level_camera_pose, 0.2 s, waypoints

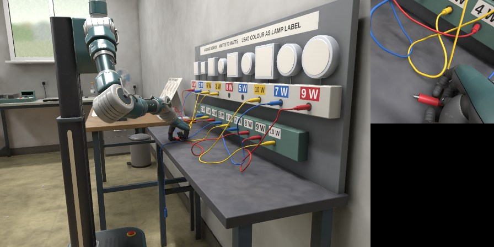R -43 307 1245, -13 96 24, 87 -1 49, 11, tips 18 29 106, 18 65 108, 7 44 74, -10 40 66, -22 39 59. Base. Camera 1085, 0 18 98, 100 3 0
R489577561487596524587499549011t500500500i500500500m500500500r500500500l500500500 B500500500

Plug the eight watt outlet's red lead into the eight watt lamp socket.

R489578561487596524587500549011t499500500m499500501
